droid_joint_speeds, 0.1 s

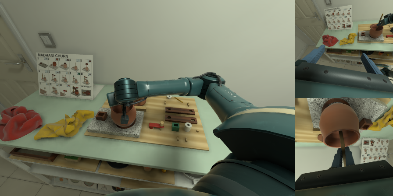R joints 73 43 -76 123 -145 94 -98, 508 -163 181, 70 -12 -71, 17 99 0, 11. L joints -3 70 68 143 -75 90 -2, 305 306 402, 79 -34 -52, -56 -74 -37, 110. Torso joints 440. Base. Head -32 39. Camera 102 -46 520, 66 -42 -63, -53 -84 0

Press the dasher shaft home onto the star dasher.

[-0.06, -0.01, -0.05, -0.02, -0.08, -0.05, 0.03, 1.00, -0.01, 0.02, -0.03, -0.01, -0.02, -0.03, 0.00, 0.00, -0.001, 0.000, 0.000, 0.00, 0.00, 0.00]
